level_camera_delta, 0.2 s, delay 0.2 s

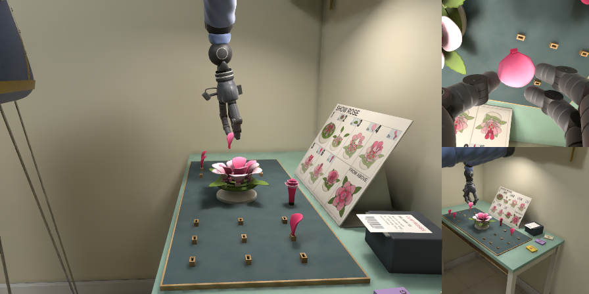R 44 191 1032, 17 98 8, -23 -4 97, 35, tips 0 -30 176, 15 32 178, -15 23 177. Base. Camera 1174, 0 23 97, 100 2 0

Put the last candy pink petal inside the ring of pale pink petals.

R475489425498465504485t500506498i500492498m500500500 B500500500
